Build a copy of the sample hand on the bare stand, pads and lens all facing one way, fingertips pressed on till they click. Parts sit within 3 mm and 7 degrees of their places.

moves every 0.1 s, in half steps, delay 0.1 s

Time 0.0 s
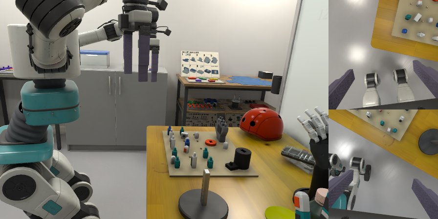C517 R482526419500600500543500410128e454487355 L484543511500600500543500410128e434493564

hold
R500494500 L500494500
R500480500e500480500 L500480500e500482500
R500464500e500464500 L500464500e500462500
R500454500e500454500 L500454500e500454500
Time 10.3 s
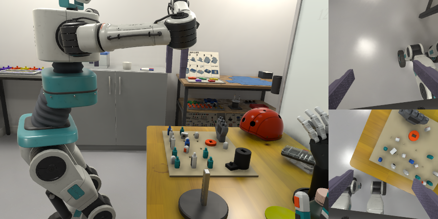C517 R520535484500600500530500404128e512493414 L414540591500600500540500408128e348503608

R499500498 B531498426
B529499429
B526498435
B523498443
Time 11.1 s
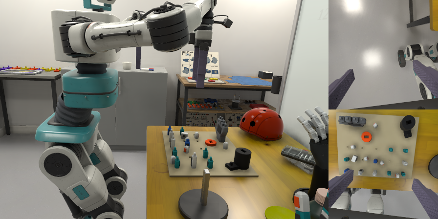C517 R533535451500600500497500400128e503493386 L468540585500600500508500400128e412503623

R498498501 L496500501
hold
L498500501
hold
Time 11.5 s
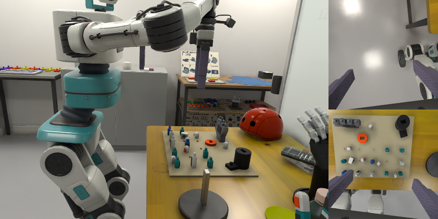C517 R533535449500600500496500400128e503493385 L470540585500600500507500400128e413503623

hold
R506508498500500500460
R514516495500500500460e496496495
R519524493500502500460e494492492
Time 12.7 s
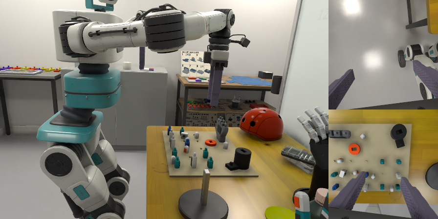C517 R548552444499600500494500400075e503496385 L470540585500600500507500400128e413503623

R543550484
R542550485
R542550485502502499500
R541550484
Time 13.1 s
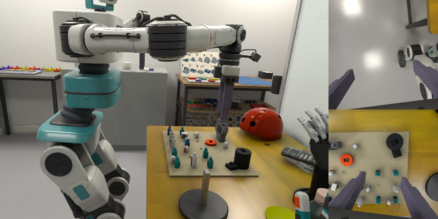C517 R557563440499600500492500400075e505501387 L470540585500600500507500400128e413503623

R541548484499502498500
R540546487499502498500
R537544486
R535540486500502497500
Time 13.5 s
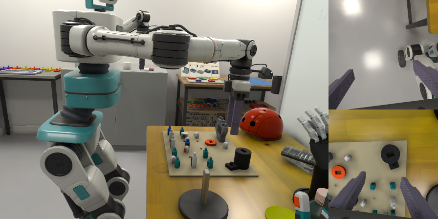C517 R566573437499600500491500400075e507505391 L470540585500600500507500400128e413503623

R531538488
R528534491500502500500
R525530490
R521524491
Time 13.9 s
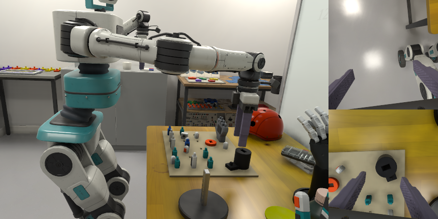C517 R572581435499600500489500401075e509508396 L470540585500600500507500400128e413503623

R517518492
R510510497
R503504500499502498500
R500500500
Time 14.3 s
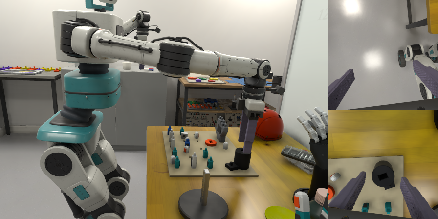C517 R575585433500600500489500401075e509510398 L470540585500600500507500400128e413503623

hold
R500500500
R500510500
R498522501500498500500
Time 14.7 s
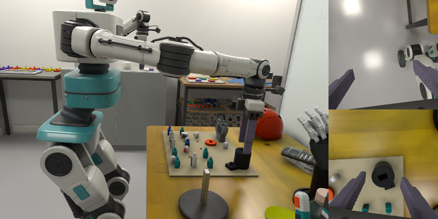C517 R575585433500600500488500401075e509510398 L470540585500600500507500400128e413503623

R498530501
R500532500
R500528500
R500522500
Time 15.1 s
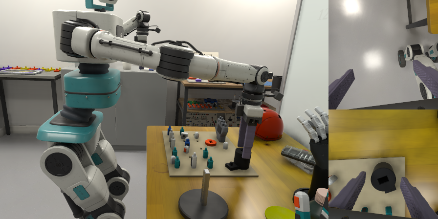C517 R575592433500600500489500401075e509513399 L470540585500600500507500400128e413503623

R501514502
R500508500500500500460
R502504499500500500460
R502502499500500500460
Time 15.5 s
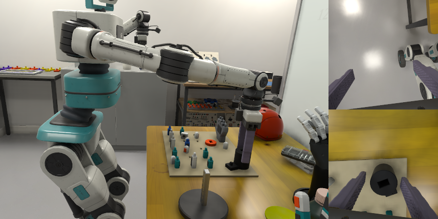C517 R575594433500600500489500401075e509514399 L470540585500600500507500400128e413503623

R500500500500500500460
R500500500500500500460
R499500498500500500490
R499496498500500500490
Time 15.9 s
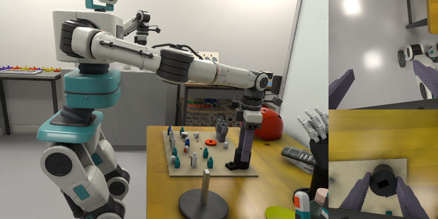C517 R575594433500600500490500401053e509514399 L470540585500600500507500400128e413503623

R498478497500502500490
R494456492
R478434472500506500500
R458422446500512500500
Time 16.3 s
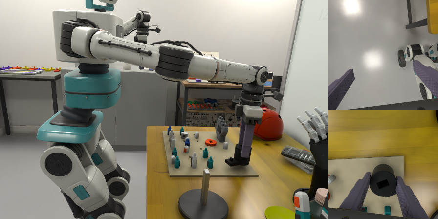C517 R572584429501600499486499401053e508510394 L470540585500600500507500400128e413503623

R445424426503514500500
R435434416501514502500
R429444408500514503500
R428448407500516503500
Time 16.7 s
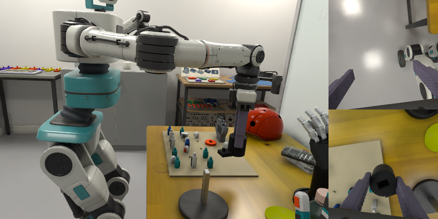C517 R560571413501600500477500403053e495504374 L470540585500600500507500400128e413503623

R425456404501516502500
R427464402501514502500
R427472402500514503500
R428478407500516503500
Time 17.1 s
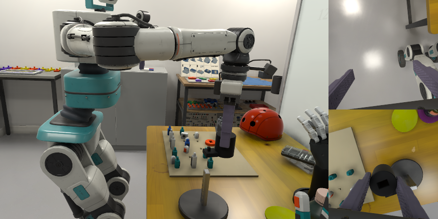C517 R544563392501600500466501406053e476501359 L470540585500600500507500400128e413503623

R439492421498516501500
R453508440498512501500
R473520465500508503500
R489524486
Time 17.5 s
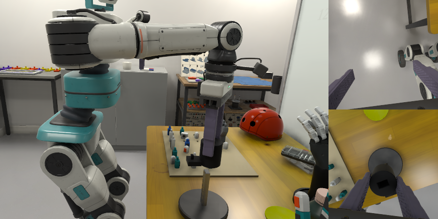C517 R533565379500600500457500410053e463502353 L470540585500600500507500400128e413503623

R498518497
hold
hold
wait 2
R501502502
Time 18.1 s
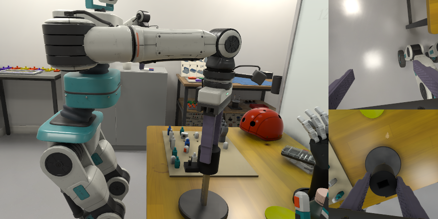C517 R533566378500600500457500410053e463502353 L470540585500600500507500400128e413503623

R500506500
R500510500
R500512500
R500510500
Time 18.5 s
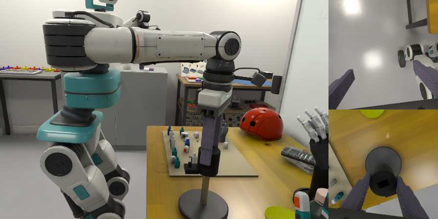C517 R533568379500600500457500410053e463502353 L470540585500600500507500400128e413503623

R500510500
R502510499
R502508499
hold
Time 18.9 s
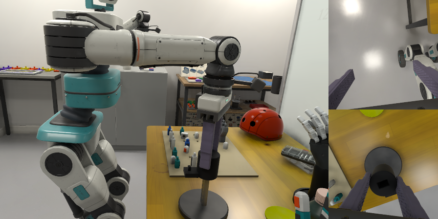C517 R533571379499600500457500410053e463503353 L470540585500600500507500400128e413503623

R500500500499500498500
hold
hold
R502512499
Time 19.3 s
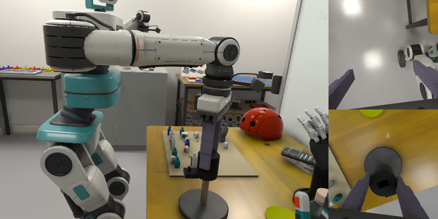C517 R533571379500600500457500410053e462503353 L470540585500600500507500400128e413503623

R502526499
R502542499
R502554499e502502499
R502560499
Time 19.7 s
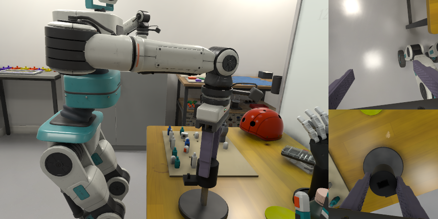C517 R533581379500600500457500410053e463504353 L470540585500600500507500400128e413503623

R502556499
R502548499
R502538499
R502526499
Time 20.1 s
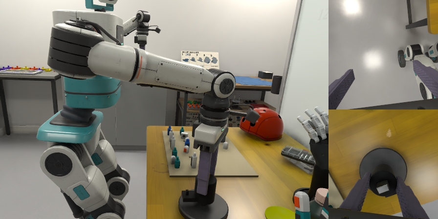C517 R533591379500600500457500410053e464505354 L470540585500600500507500400128e413503623

R502518499500500500514
R502508499500500500509
R502502499
hold
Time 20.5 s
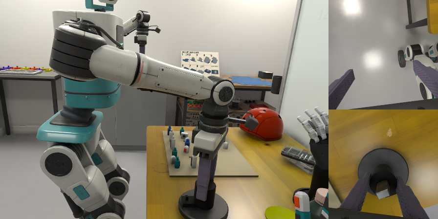C517 R533592378500600500457500410063e465506354 L470540585500600500507500400128e413503623

hold
R498500501
R498496501
R498478501
R500456500
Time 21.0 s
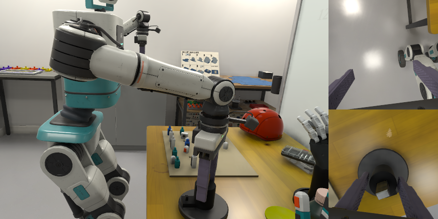C517 R533590378500600500457500410062e464506354 L470540585500600500507500400128e413503623

R500434503
R502420509
R507420532
R513430563500498500500
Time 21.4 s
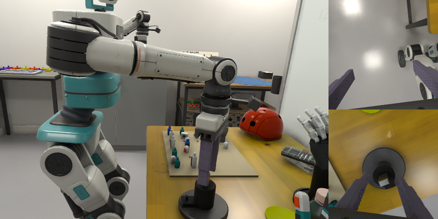C517 R534574381500600500457500410062e464503354 L470540585500600500507500400128e413503623

R521452595
R527472613500498500500e573490532
R529488622e580492542
R528498625500498500500e583496552
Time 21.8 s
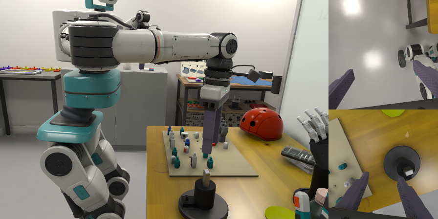C517 R539567401501600500458500409062e478501361 L470540585500600500507500400128e413503623

R527508623501496502500e582504560
R529512622e579502566
R527518623502498499500
R529522622502498499500
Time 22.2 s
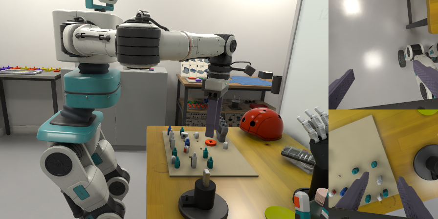C517 R546569432500600499460499408062e496502375 L470540585500600500507500400128e414503623

R527528620502498499500
R529532619502496499500
R528538618
R526540612502498499500
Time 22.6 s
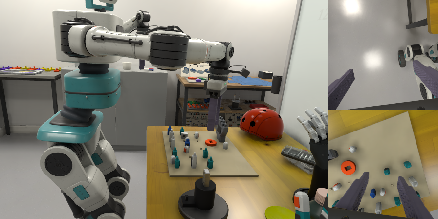C517 R551575455500600500462500408062e509506396 L470540585500600500507500400128e414503623

R522544597
R519544577500498497500
R512540549
R507530525502498499500
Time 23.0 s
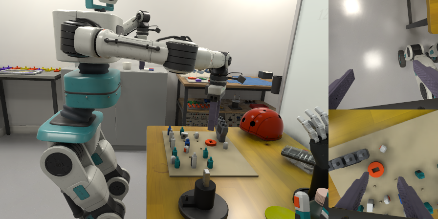C517 R555585474500600499463499407062e514510413 L470540585500600500507500400128e414503623

R503516510
R501506502
hold
hold
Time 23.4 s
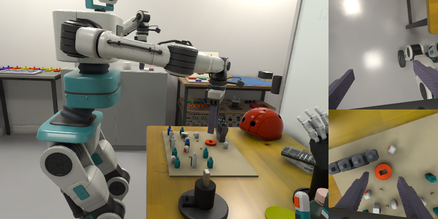C517 R556588476500600500464500407062e514512414 L470540585500600500507500400128e413503623

R502518499
R500536500500502500500
R500548500
R500550500
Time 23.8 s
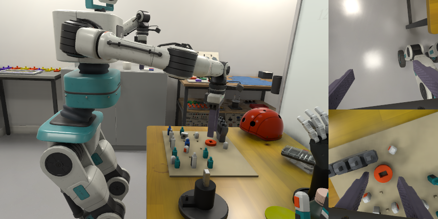C517 R556596476500600500463500407062e513515415 L470540585500600500507500400128e413503623

R500544500
R500534500
R500522500
R500514500499500498460
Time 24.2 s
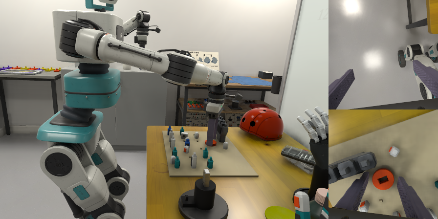C517 R556602476500600500463500407062e513519416 L470540585500600500507500400128e413503623

R500506500500500500460
R500502500500500500460
R500500500500500500460
R500500500500500500490
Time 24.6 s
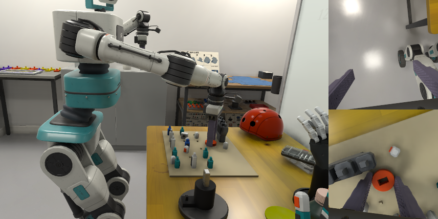C517 R556603476500600500463500407047e513519417 L470540585500600500507500400128e413503623

R500500500500500500490
R500496500500500500490
R499478496
R497458487
R490442455500502500500
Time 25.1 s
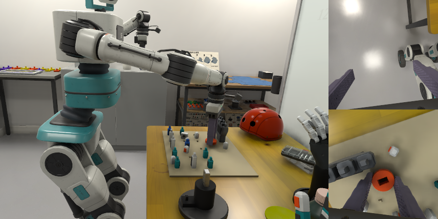C517 R555598475500600500463500407047e513517414 L470540585500600500507500400128e413503623

R483434422
R477436399
R474444388501502502500
R472454382
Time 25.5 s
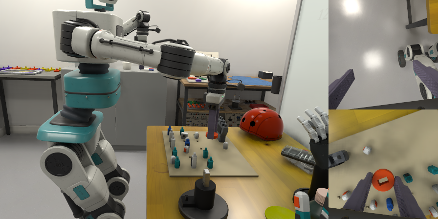C517 R550583452501600501461501408047e507510393 L470540585500600500507500400128e413503623

R471460381498502501500
R471464378
R471466378500502503500
R470470376500504503500e430478425
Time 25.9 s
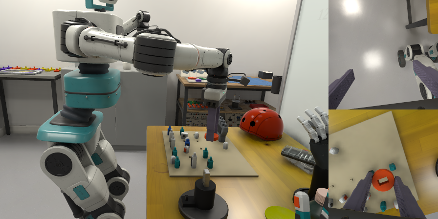C517 R544576425501600501460501408047e493505373 L470540585500600500507500400128e413503623

R473474377e427478435
R473478377498502501500
R472480375498502501500
R471486378
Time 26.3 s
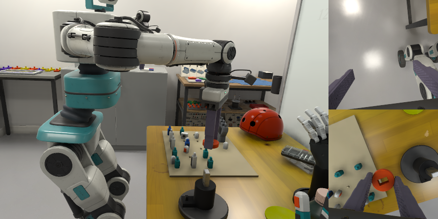C517 R539571402501600501458501409047e476502359 L470540585500600500507500400128e414504623

R473492384498502501500
R478502403
R484512427498502501500
R490520457
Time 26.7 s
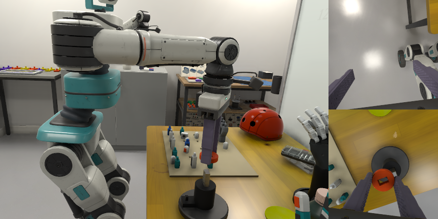C517 R534572381500600501457500410047e464502354 L470540585500600500507500400128e414504623

R495524484499502498500
R499516496
hold
hold
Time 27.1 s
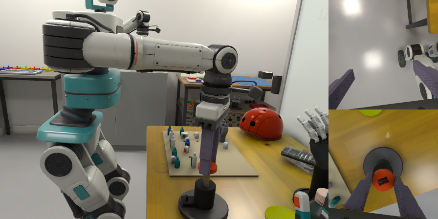C517 R533575378501600500457500410047e462503353 L470540585500600500507500400128e414504623

hold
R501502502
R501506502
R500508500500502500500
R500510500
R500510500
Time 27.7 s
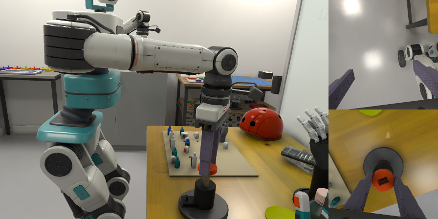C517 R533576378501600500456500410047e462503353 L470540585500600500507500400128e414504623

R500510500
R500512500
R502514499
R502512499
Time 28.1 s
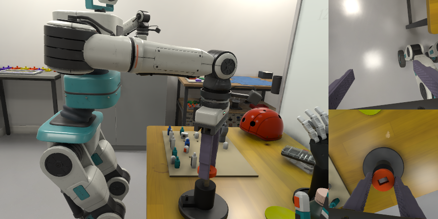C517 R533579379500600500456500410047e462504353 L470540585500600500507500400128e414504623

R502510499
R502512499500500500500
R502512499
R502512499
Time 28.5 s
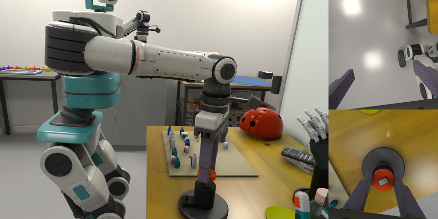C517 R533581379500600500456500410047e463504353 L470540585500600500507500400128e414504623

R502512499
R502512499
R502512499
R502512499
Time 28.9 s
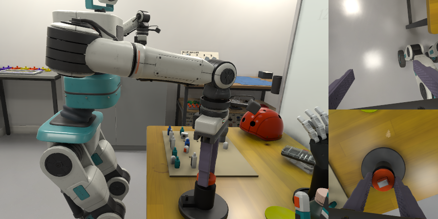C517 R533583379500600500456500410047e463505353 L470540585500600500507500400128e414504623

R502512499
R502512499
R502512499
R502508499
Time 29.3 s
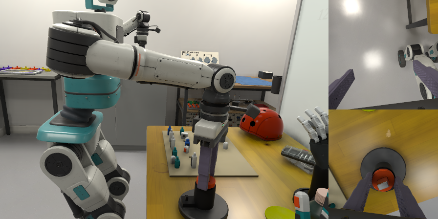C517 R533586379500600500456500410047e463505354 L470540585500600500507500400128e414504623

hold
hold
R502502499500500500500
hold
hold
hold
R500500500
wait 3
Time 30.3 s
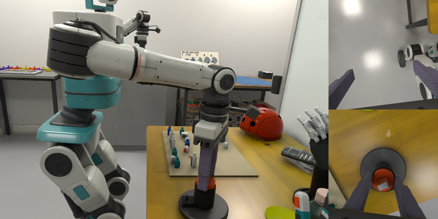C517 R533586379500600500456500410047e463505354 L470540585500600500507500400128e414504623

R500500500500500500514
R500500500500500500511
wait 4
R500496500
R500480500
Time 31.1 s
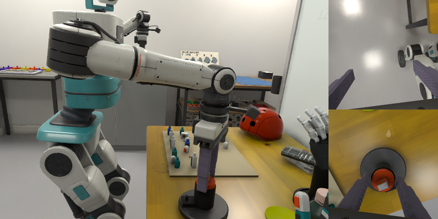C517 R533586379500600500456500410058e463505354 L470540585500600500507500400128e414504623

R500460500
R499446506500504500500
R499442521500512500486
R498452557500528500500
